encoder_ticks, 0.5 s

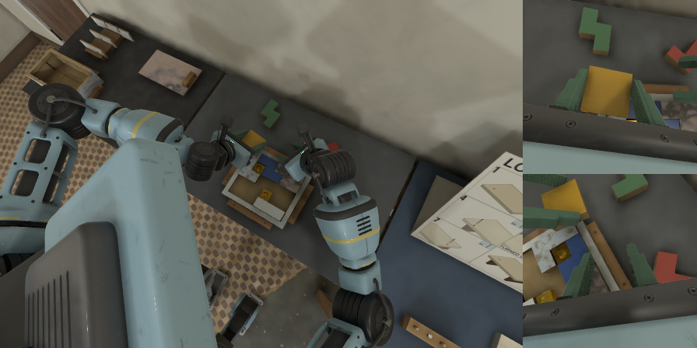R joints 87 20 -47 87 -111 74 -24, 612 -20 68, 21 63 -75, 95 -32 0, 45. L joints 125 31 -108 113 -145 67 91, 596 90 70, 72 -11 -68, -15 -99 0, 58. Torso joints 326. Base. Camera 370 -159 746, 21 24 -95, 52 -85 -10
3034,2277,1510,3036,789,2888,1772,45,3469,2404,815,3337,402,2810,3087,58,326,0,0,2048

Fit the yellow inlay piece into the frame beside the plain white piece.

3045,2267,1508,2967,650,2840,1944,45,3430,2179,852,3328,418,3038,3254,49,328,0,0,2048
